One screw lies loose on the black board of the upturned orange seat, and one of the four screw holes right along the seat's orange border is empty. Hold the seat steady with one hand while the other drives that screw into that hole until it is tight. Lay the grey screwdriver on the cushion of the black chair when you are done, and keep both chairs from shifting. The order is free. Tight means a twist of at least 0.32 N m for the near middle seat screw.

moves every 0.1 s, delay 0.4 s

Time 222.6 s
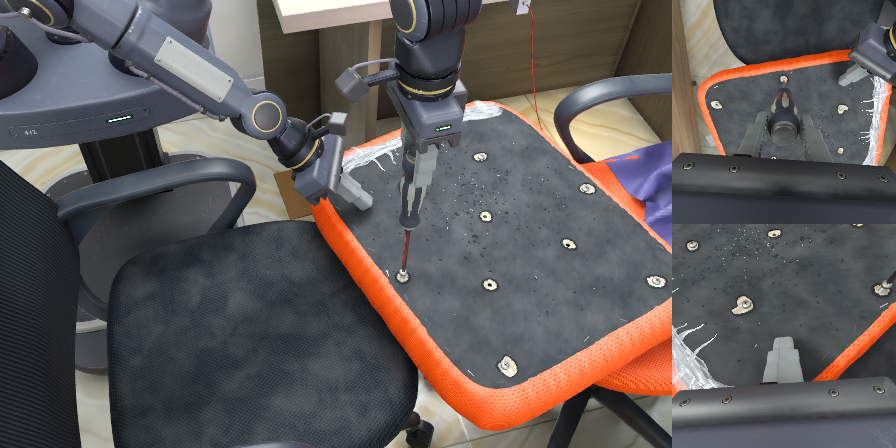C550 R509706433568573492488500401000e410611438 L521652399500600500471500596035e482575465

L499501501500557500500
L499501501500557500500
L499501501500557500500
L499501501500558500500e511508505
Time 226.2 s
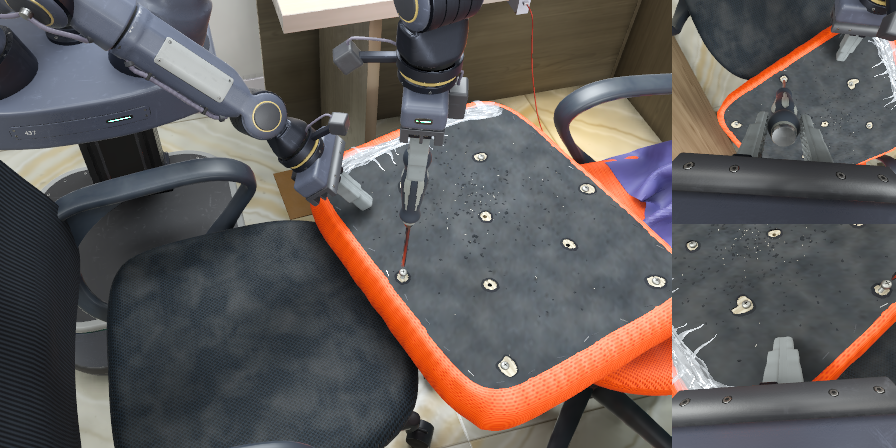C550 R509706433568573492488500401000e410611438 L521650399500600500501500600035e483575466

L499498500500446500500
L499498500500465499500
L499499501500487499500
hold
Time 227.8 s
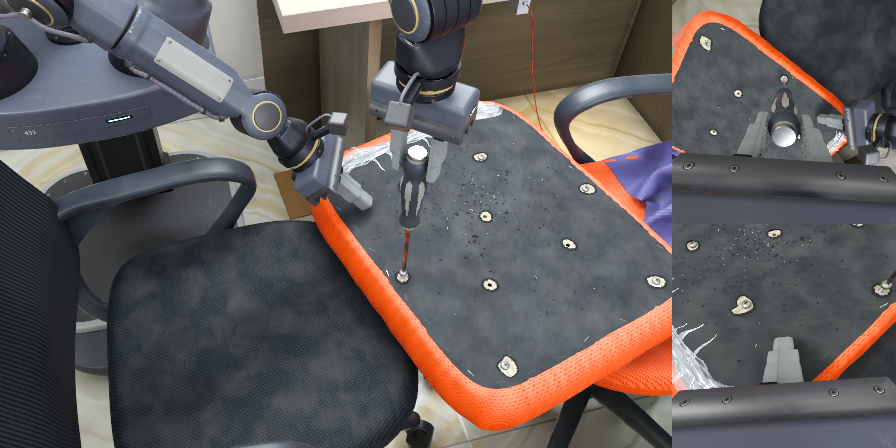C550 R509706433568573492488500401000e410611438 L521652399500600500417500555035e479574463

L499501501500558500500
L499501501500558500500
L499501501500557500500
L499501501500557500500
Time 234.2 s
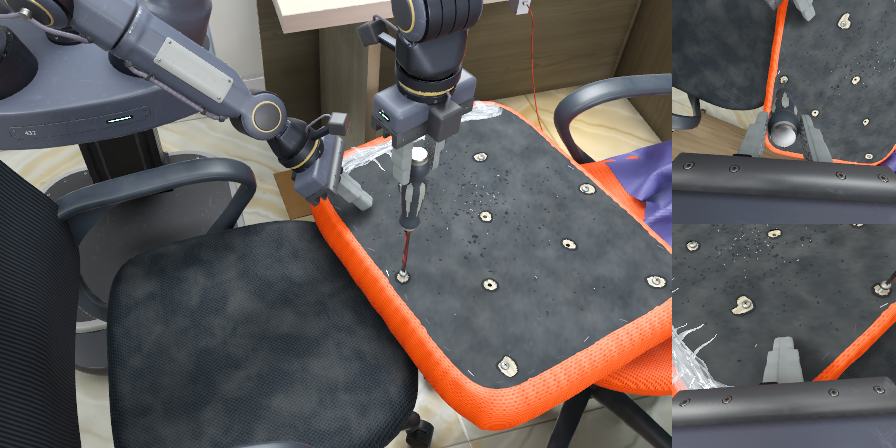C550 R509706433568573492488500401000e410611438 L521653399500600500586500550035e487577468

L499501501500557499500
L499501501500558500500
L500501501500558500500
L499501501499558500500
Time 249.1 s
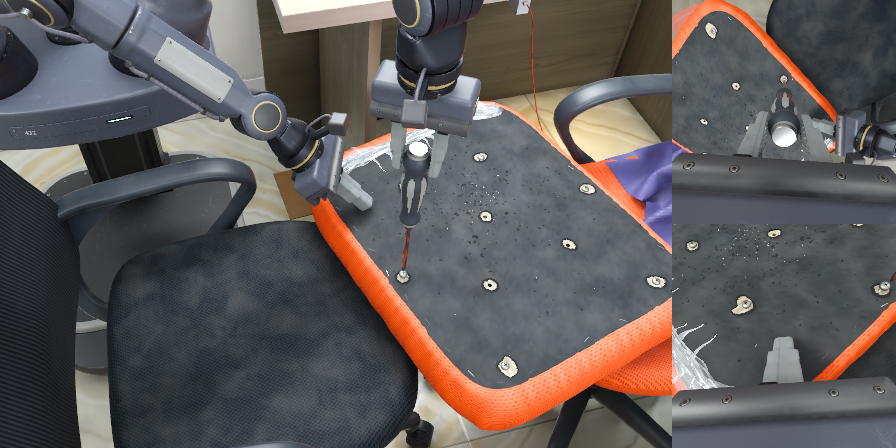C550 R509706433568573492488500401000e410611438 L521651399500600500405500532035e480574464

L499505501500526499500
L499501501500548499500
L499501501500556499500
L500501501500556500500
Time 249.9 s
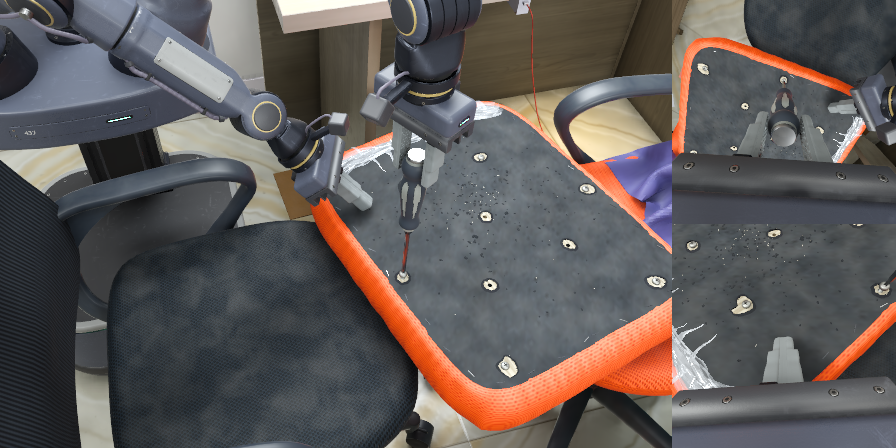C550 R509706433568573492488500401000e410611438 L521653399500600500437500577035e482575465

L499501501500557500500
L499501501500556500500
L499501501500557500500
L499501501500557500500
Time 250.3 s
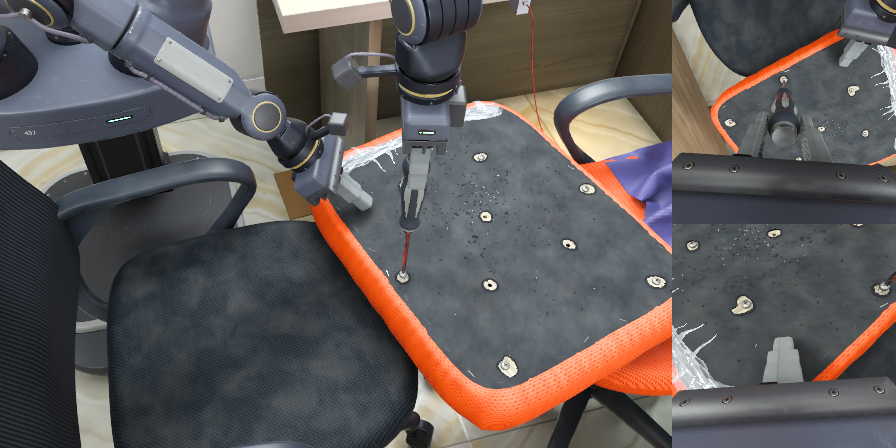C550 R509706433568573492488500401000e410611438 L521653399500600500513500599035e485576467

L499501501500558500500
L499501501500558500500
L499501501500557500500
L499501501500556500500e510508504
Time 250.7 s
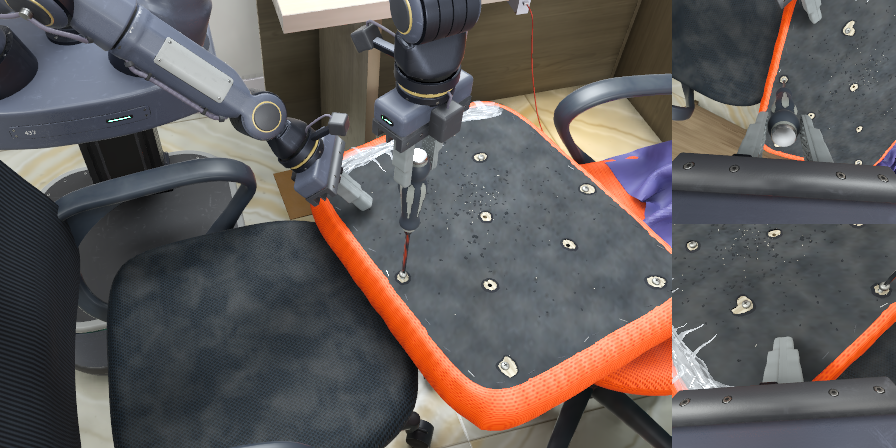C550 R509706433568573492488500401000e410611438 L521653399500600500581500559035e488578469

L499501501500557500500
L499501501500557500500
L499501501500557500500
L499501501500557500500
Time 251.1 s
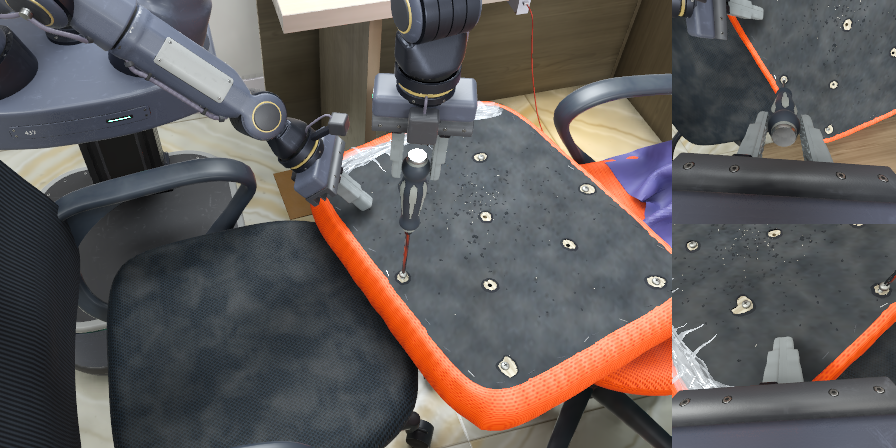C550 R509706433568573492488500401000e410611438 L521653399500600500598500481035e491579470

L499501501500557500500
L499501501500557500500
L499501501500558500500e510509504
L499497501499541500500
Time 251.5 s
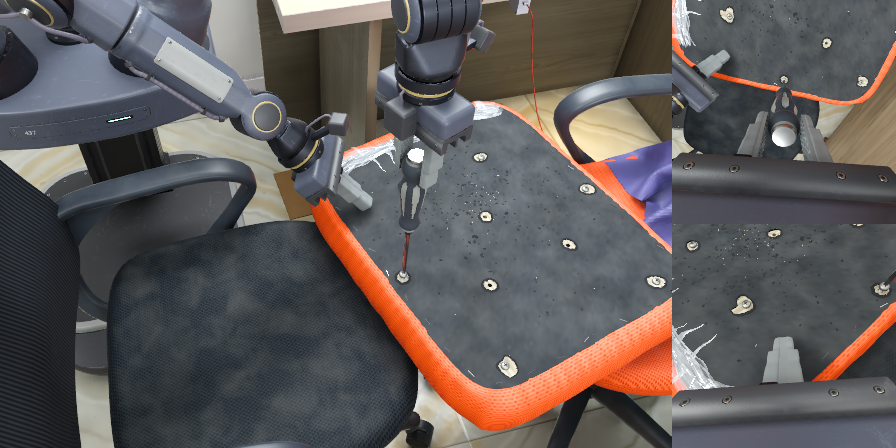C550 R509706433568573492488500401000e410611438 L521653399500600500554500416035e494582472

L499492501499512500500
L499489501500481500500
L499492501500459500500
L499497501500447500500
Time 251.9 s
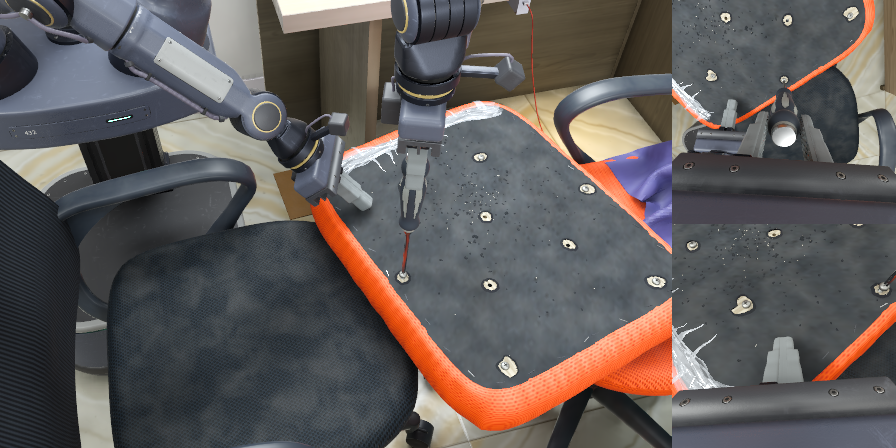C550 R509706433568573492488500401000e410611438 L521654399500600500479500402035e497584473

L499499501500443500500
L499499500500442500500
L499498500500443500500e495498496
L499498501500443500500
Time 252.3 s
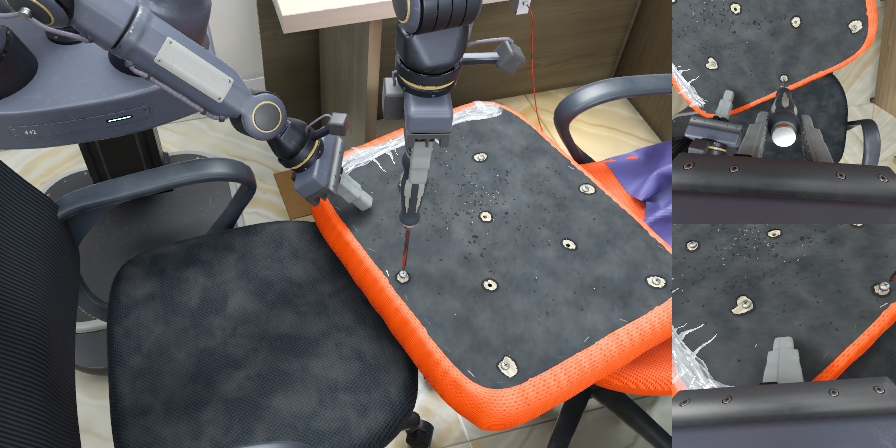C550 R509706433568573492488500401000e410611439 L521651399500600500512500401035e496583473

L499498501500442500500
L499498501500441500500
L499499501500442500500
L499499501500442500500
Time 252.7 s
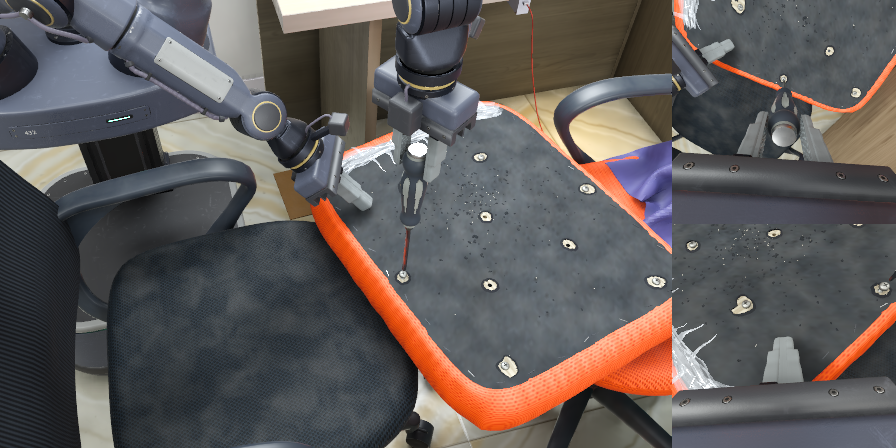C550 R509706433568573492488500401000e410611438 L521651399500600500581500441035e493581472

L499498500500443500500
L499498500500443500500
L499498501500441500500e496498496
L499499501500442500500
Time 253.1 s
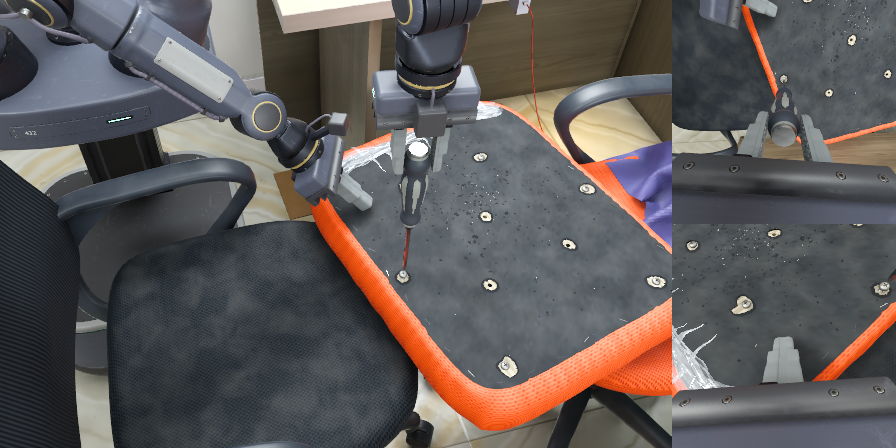C550 R509706433568573492488500401000e410611438 L521651400500600500598500521035e490579471

L499499501500443500500
L498498500500442500500
L499498500499442500500
L499498501499442500500
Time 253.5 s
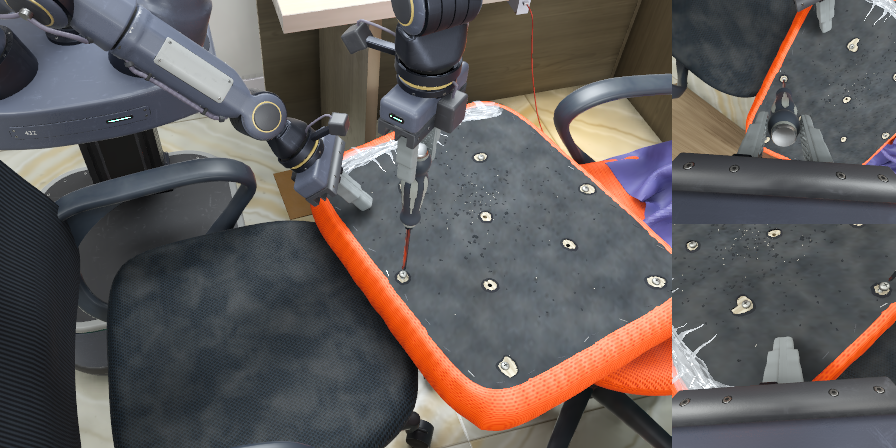C550 R509706433568573492488500401000e410611438 L521651399500600500550500586035e487577469

L499499501500442500500
L499499501500442500500
L499499500500442500500
L499498501500454500500e497500496
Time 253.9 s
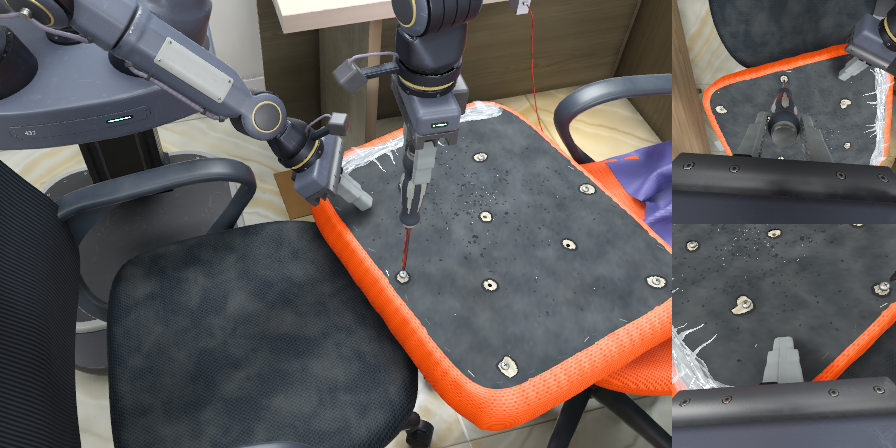C550 R509706433568573492488500401000e410611438 L521651399500600500470500595035e484575467

L499498501500477500500
hold
hold
hold
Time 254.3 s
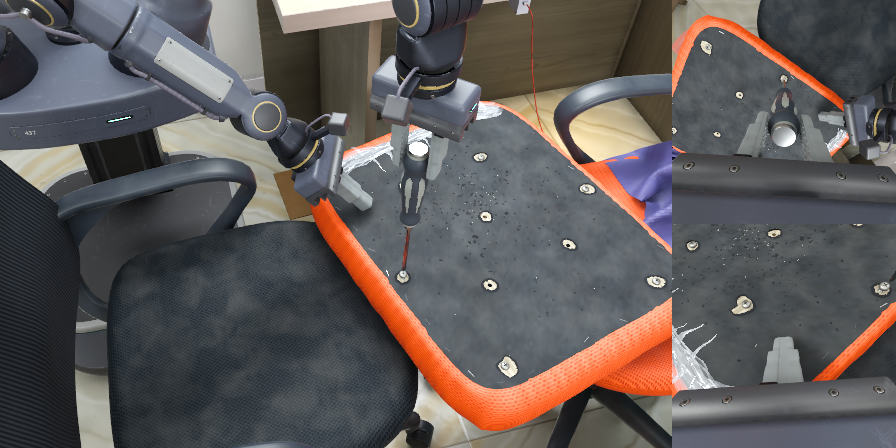C550 R509706433568573492488500401000e410611438 L521651399500600500410500543035e480574464

L499505500500492500500
L499510500500488500500
L498508500500510500500
L498502501500539499500
L499501501500554500500
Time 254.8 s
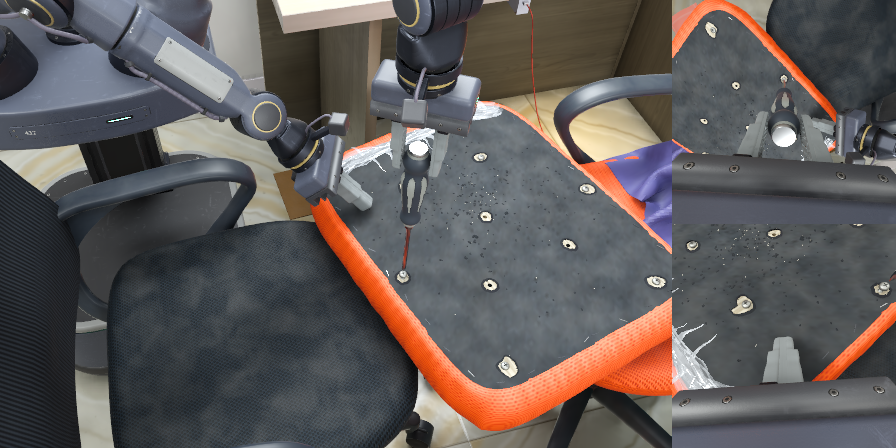C550 R509706433568573492488500401000e410611438 L521651400500600500405500532035e480574464

L500501501500556500500
L500501501500558500500
L499501501500558500500
L499501501500557500500
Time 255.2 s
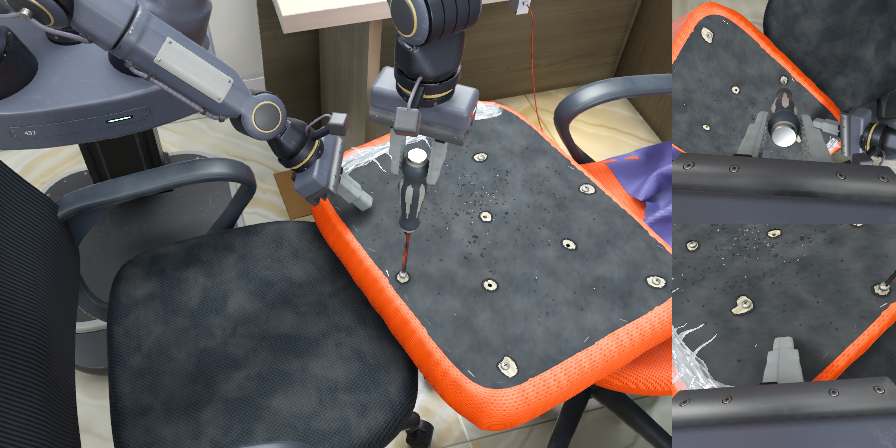C550 R509706433568573492488500401000e410611438 L521654399500600500412500547035e481575464

L499501501500557500500e511505506
L499501501500558500500
L500501501499558500500
L499501501499557500500
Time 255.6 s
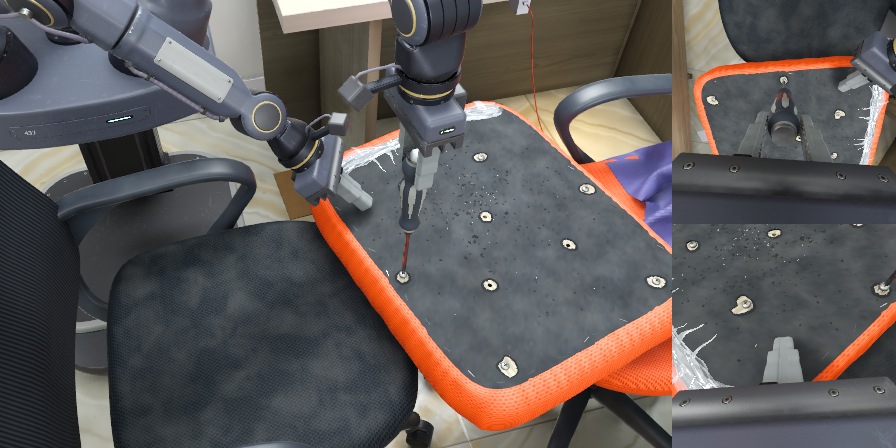C550 R509706433568573492488500401000e410611438 L521654399500600500473500596035e484576466

L499501501500558500500
L499501501500558500500
L499501501500557500500
L499501501500558500500
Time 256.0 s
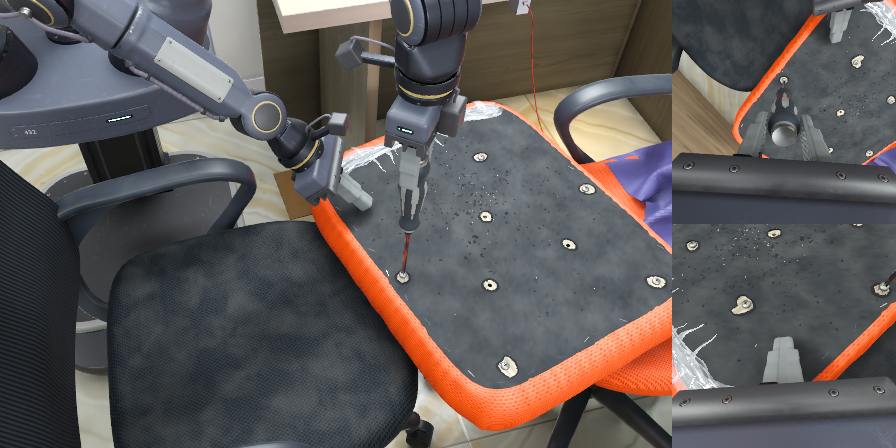C550 R509706433568573492488500401000e410611438 L521654399500600500550500587035e488577468

L499501501500558500500e510508505
L499501501500558500500
L499501501500557500500
L499501501500557500500
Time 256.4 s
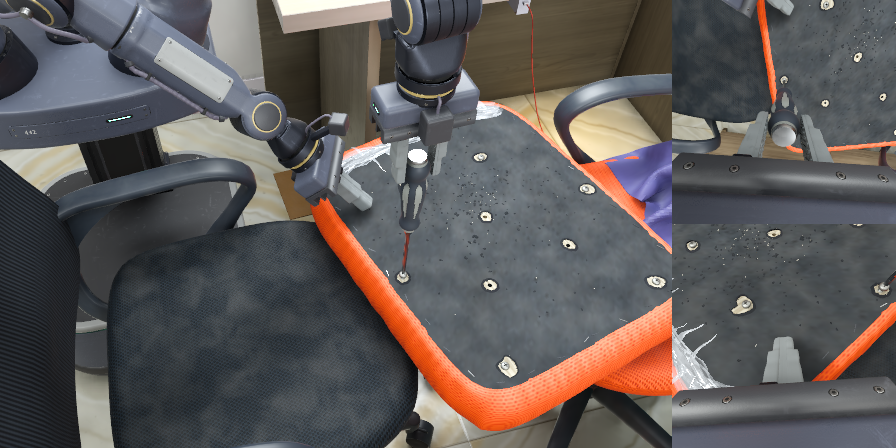C550 R509706433568573492488500401000e410611438 L521654399500600500597500522035e490579470

L500501501500558500500
L499501501499557500500
L499501501499557500500e509509505
L499501501499557500500
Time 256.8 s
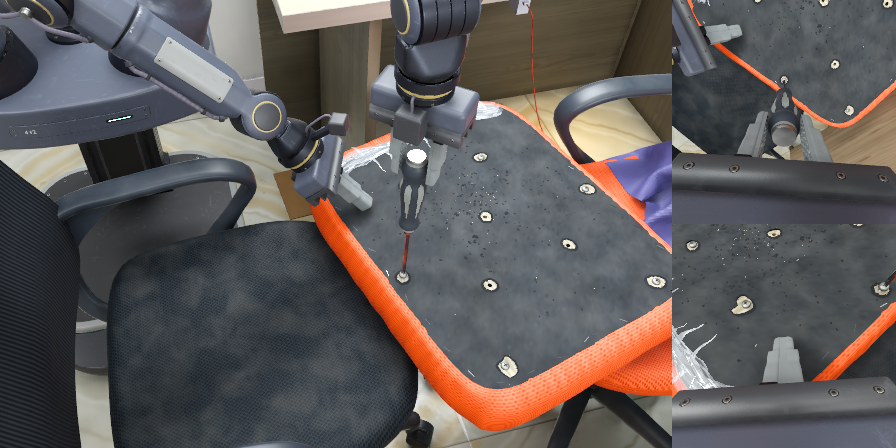C550 R509706433568573492488500401000e410611438 L521654399500600500583500445035e493581471

L500500501500552500500
L499495501500527500500
L499490501500496500500
L499490500499468499500
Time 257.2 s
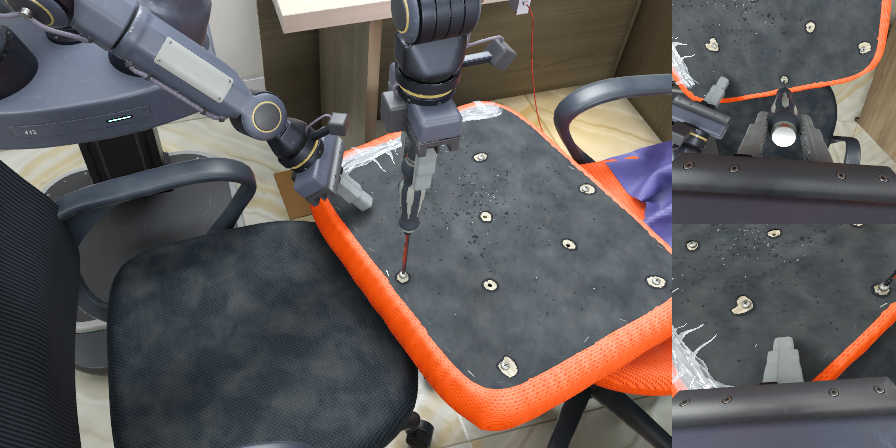C550 R509706433568573492488500401000e410611438 L521654399500600500517500401035e496584473

L499494500500451499500
L499497501500443500500
L499498501500442500500e496497497
L499499501500442500500
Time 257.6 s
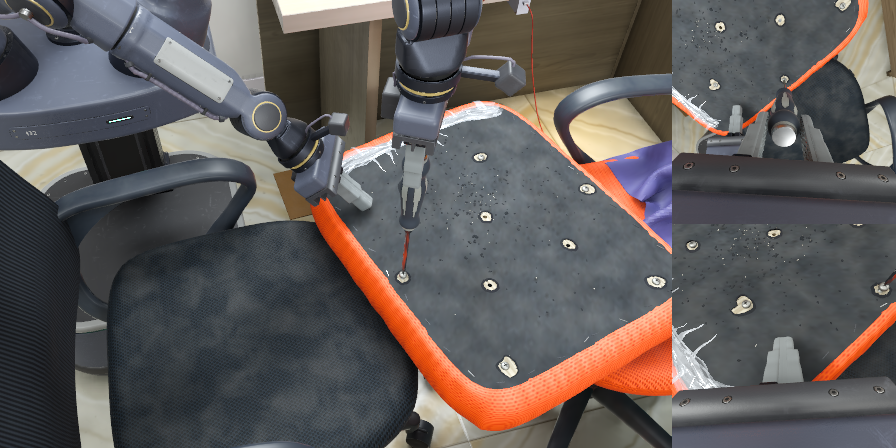C550 R509706433568573492488500401000e410611438 L521652399500600500478500402035e497585474

L499499500500442500500
L499498500500441500500
L499498501500441500500
L499498501500441500500
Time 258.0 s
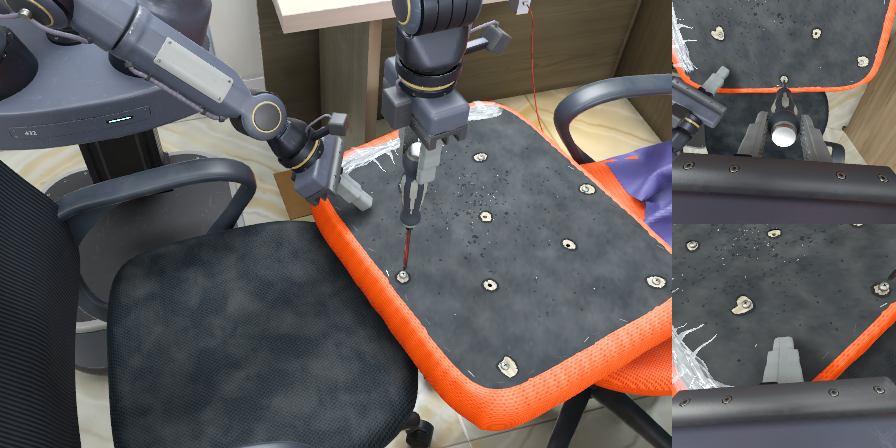C550 R509706433568573492488500401000e410611438 L521651399500600500551500414035e494582473

L499499501500442500500
L499499500500443500500
L499499501500443500500
L499498501500442500500e496497497
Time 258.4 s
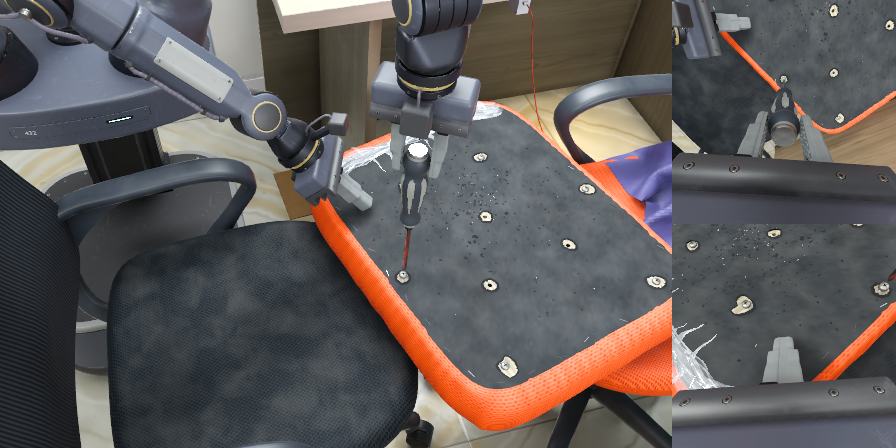C550 R509706433568573492488500401000e410611438 L521651399500600500598500480035e491580471

L499498501500441500500
L499498501500441500500
L499498500500442500500
L499498500500443500500
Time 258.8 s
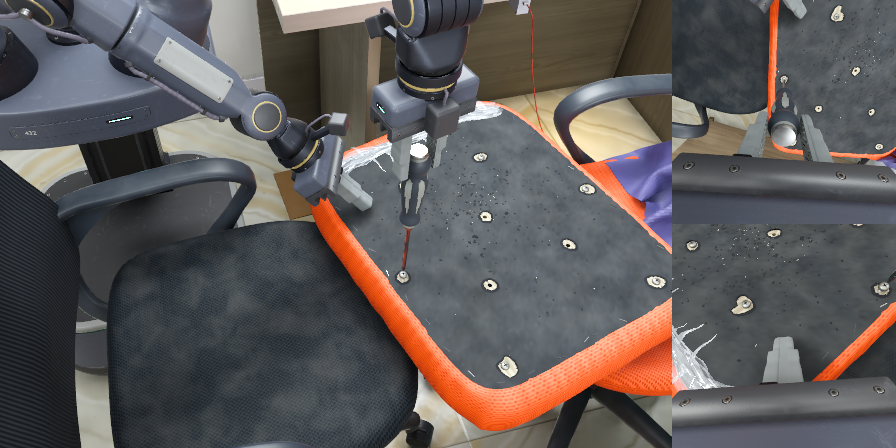C550 R509706433568573492488500401000e410611438 L521651399500600500581500558035e488578469

L499499500500442500500
L499499501500441499500
L499499501500441499500
L499498501500443500500e495499496
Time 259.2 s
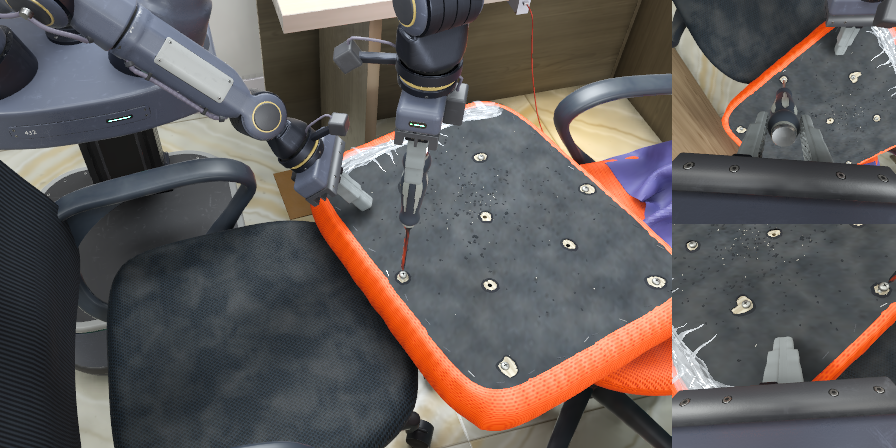C550 R509706433568573492488500401000e410611438 L521651399500600500512500599035e486576468

L498498501500446500500
L499499501500465500500
hold
hold
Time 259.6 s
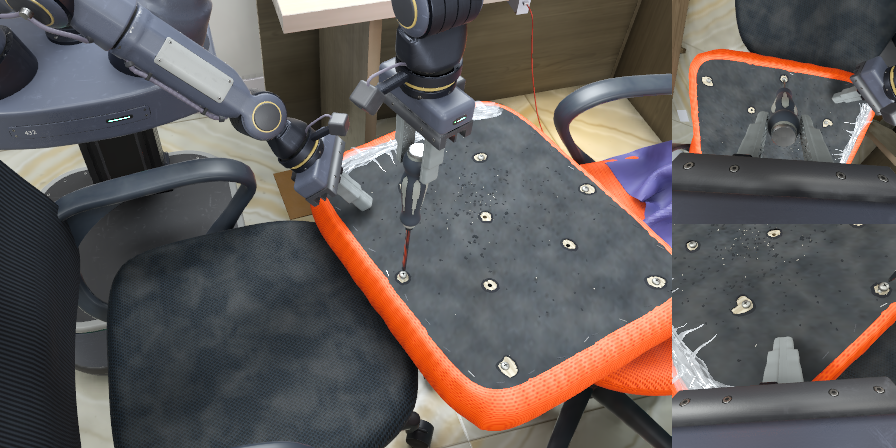C550 R509706433568573492488500401000e410611438 L521651399500600500434500575035e482574465

hold
L499504501500491500500
R498501501 L499509501500488500500
L498508500500510500500
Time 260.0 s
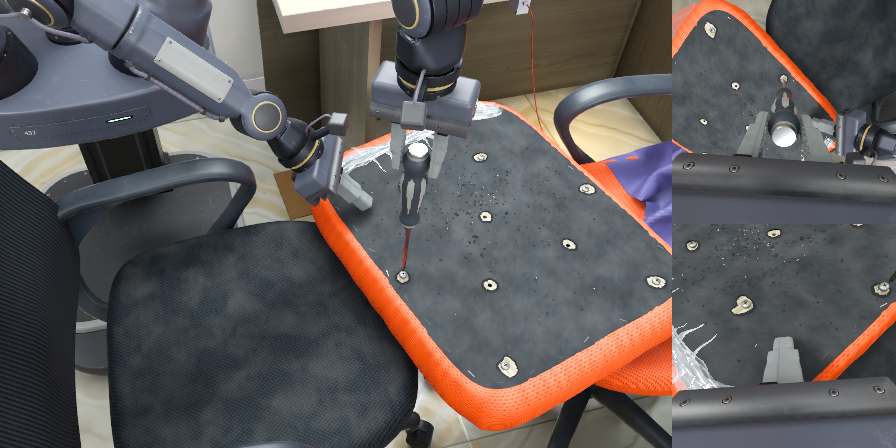C550 R509706433568573492488500401000e410611438 L521651399500600500405500532035e480574464

L498501500500539500500
L499501501500554500500
L499501501500557500500
L499501501500557500500
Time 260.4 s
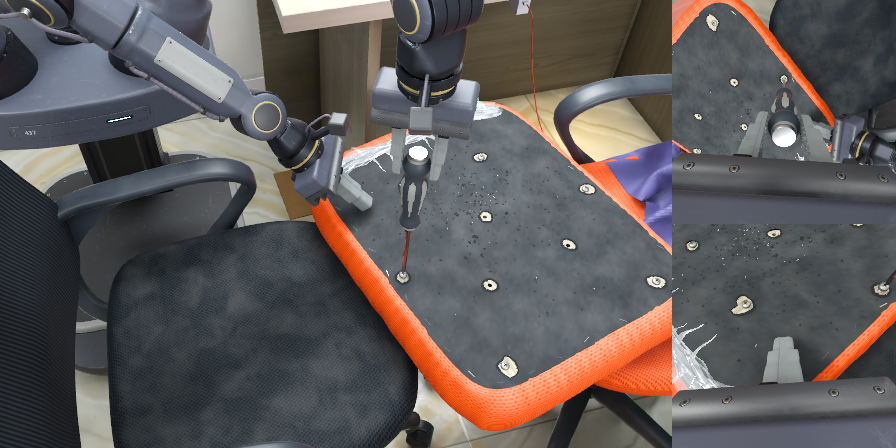C550 R509706433568573492488500401000e410611439 L521654399500600500403500523035e480574464

L499501501500556500500e511505506
L499501501500558500500
L499501501499558500500
L499501501500559500500
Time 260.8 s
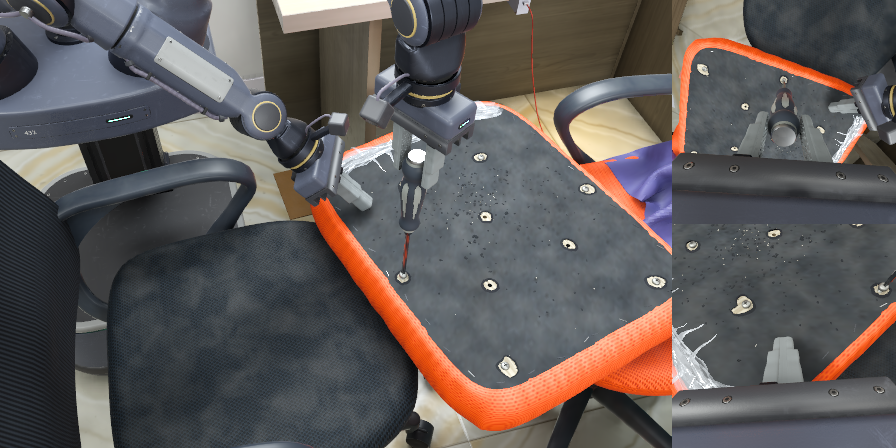C550 R509706433568573492488500401000e410611439 L521654399500600500437500578035e483575465

L499501501500558500500
L499501501500557500500
L499501501500557500500
L499501501500558500500
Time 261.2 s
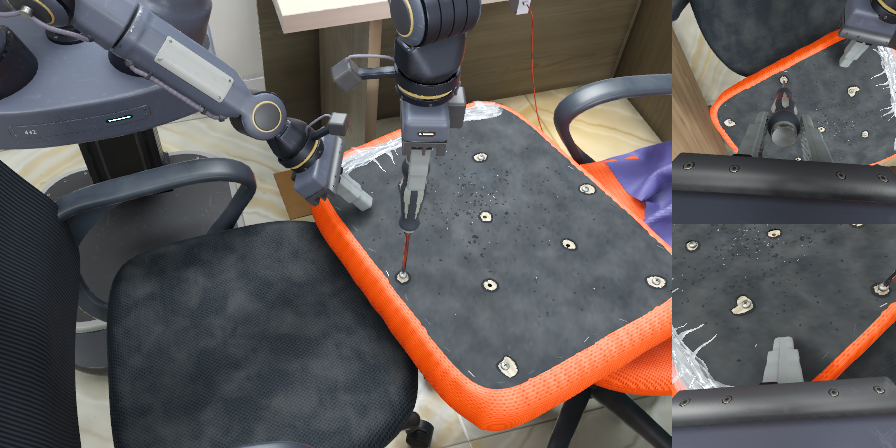C550 R509706433568573492488500401000e410611439 L521654399500600500502500600035e486577467

L499501501500558500500e511508505
L499501501500557500500
L499501501500558500500
L499501500500558500500
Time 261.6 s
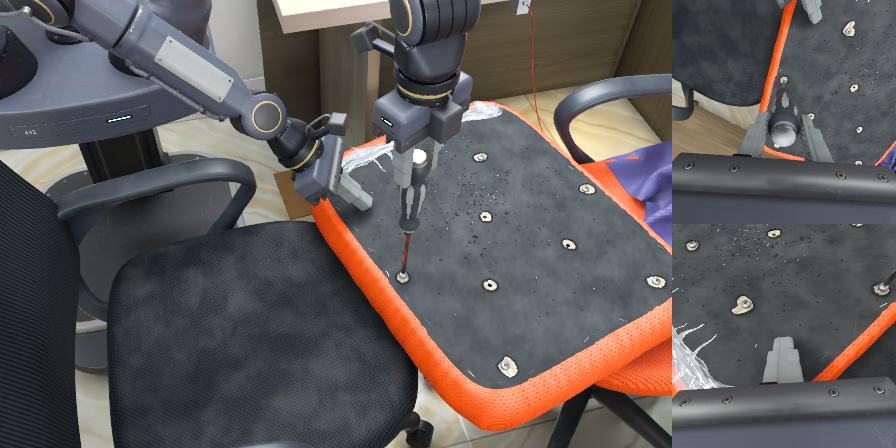C550 R509706433568573492488500401000e410611439 L521654399500600500580500559035e489578469

L499501500500557500500
L499501501500558500500
L499501501500557500500
L499501501500557500500e509509504
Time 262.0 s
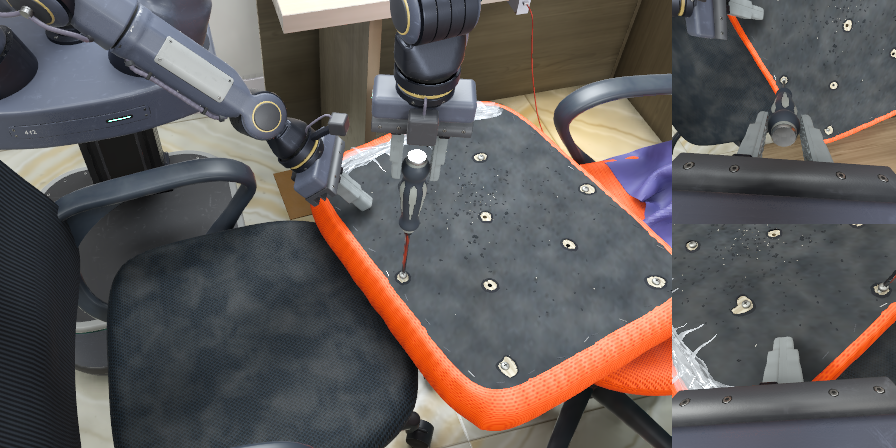C550 R509706433568573492488500401000e410611439 L521654399500600500600500492035e492580471

L499501501500557500500
L500501501499557500500
L499500501500552500500
L499495501500527500500
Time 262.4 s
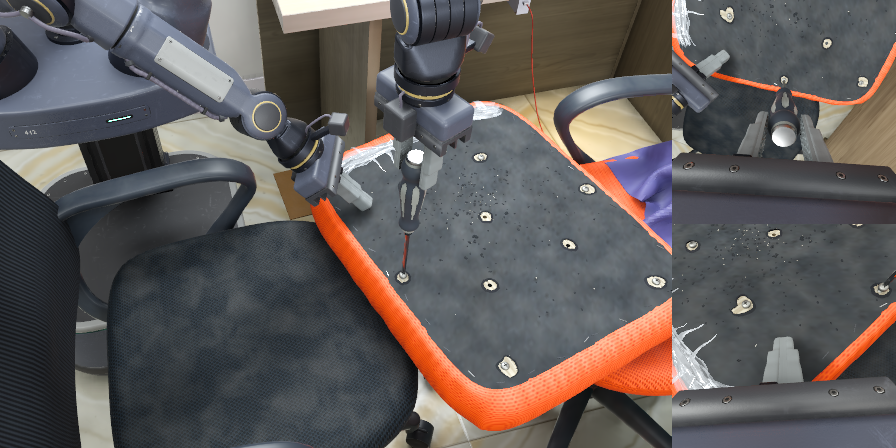C550 R509706433568573492488500401000e410611439 L521654399500600500554500416035e495583472

L499490501500496500500
L499490501499468500500
L499494500500451500500
L499498500500444500500e496497497
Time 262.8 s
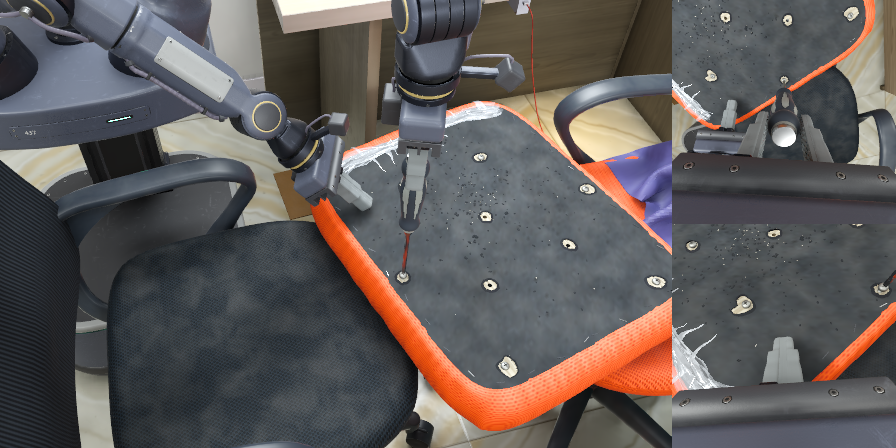C550 R509706433568573492488500401000e410611439 L521654399500600500479500402035e498585474

L499498500500444500500
L499498501500443500500
L499498501500441500500
L499499501500441500500
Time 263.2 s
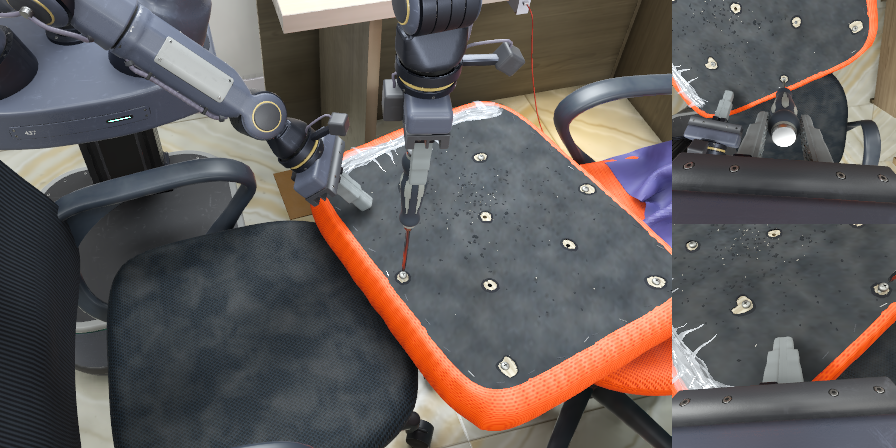C550 R509706433568573492488500401000e410611439 L521652399500600500513500401035e496583473

L499499501500443500500
L499498501500442500500
L499498501500442500500
L499499501500442500500e496498496
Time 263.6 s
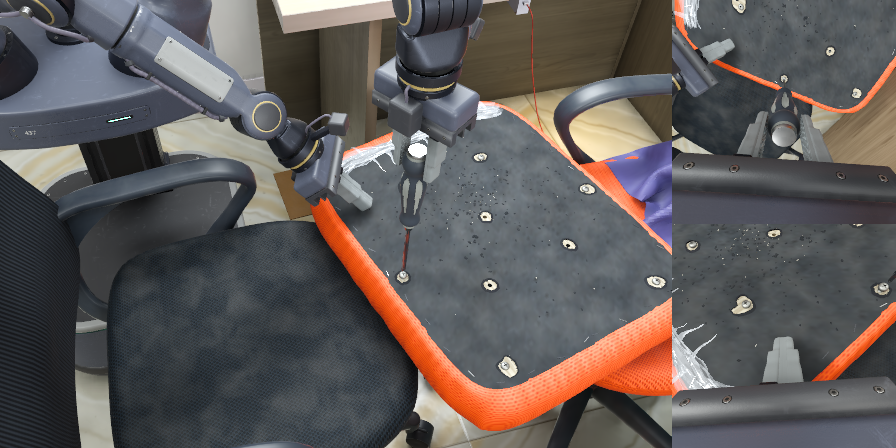C550 R509706433568573492488500401000e410611439 L521651399500600500582500442035e493581472

L498499500500442500500
L499498500500443500500
L499498500500442500500
L499498501500441500500
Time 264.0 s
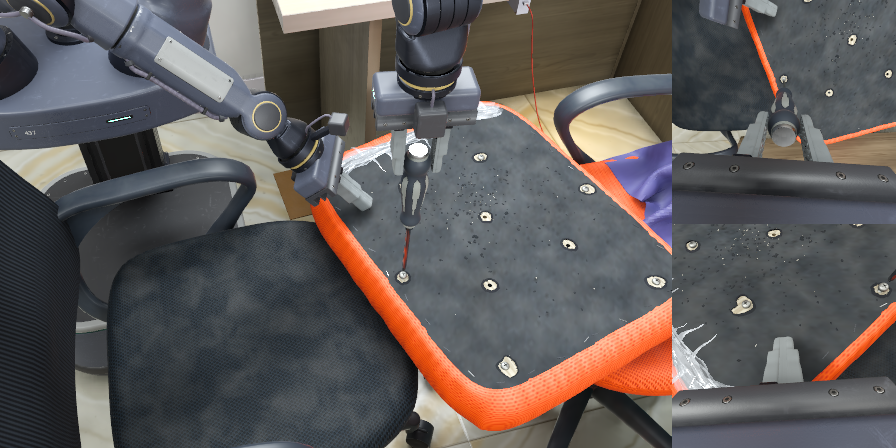C550 R509706433568573492488500401000e410611439 L521651399500600500598500521035e490579470

L499498501500442500500
L499498501500442500500
L499499501500443500500
L499499501500441500500e495499496
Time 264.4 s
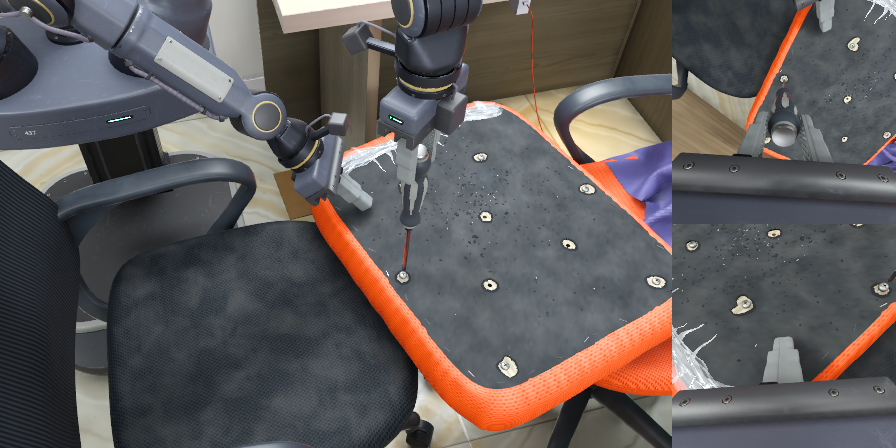C550 R509706433568573492488500401000e410611439 L521652399500600500550500586035e487577469

L499499501500441500500
L499498500500443500500
L499498500500447499500
L499498500500465499500
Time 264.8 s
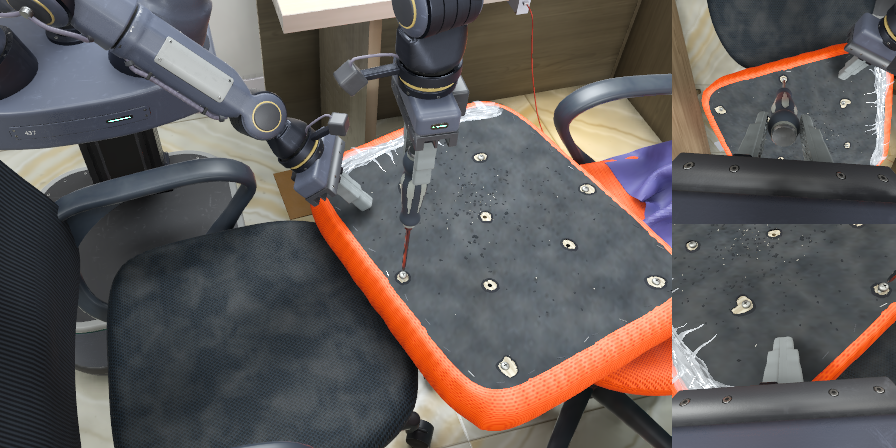C550 R509706433568573492488500401000e410611439 L521651399500600500471500596035e484575466

hold
hold
L499499501
L499500501500498500500
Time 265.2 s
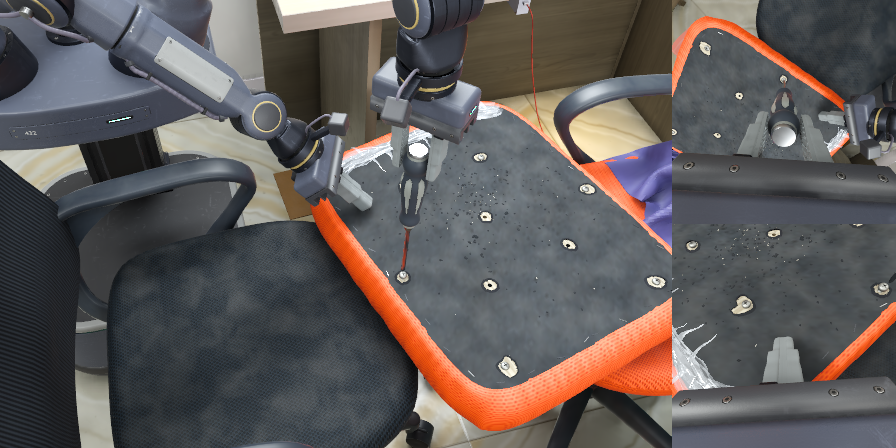C550 R509706433568573492488500401000e410611439 L521651399500600500410500544035e481575465

L499504501500492500500
L499509501500490500500
L498507501500511500500
L498502501500538500500
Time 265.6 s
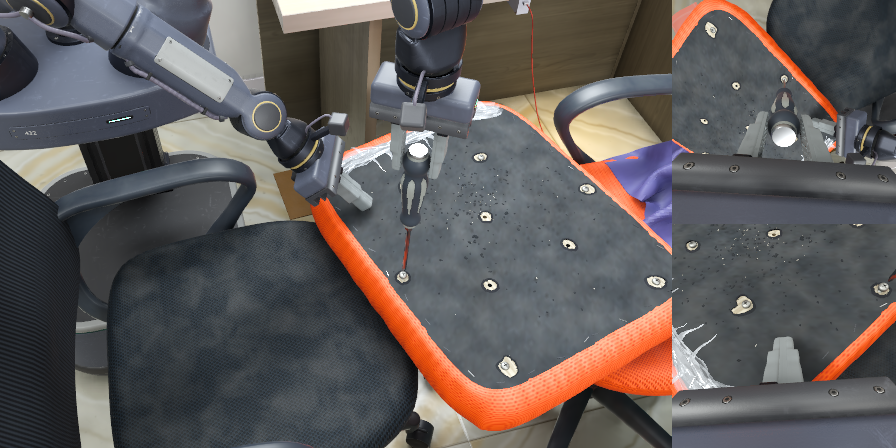C550 R509706433568573492488500401000e410611439 L521651399500600500405500532035e480574464

L499501501500553500500
L499501501500557500500e512505506
L499501501500557500500
L499501501500557500500
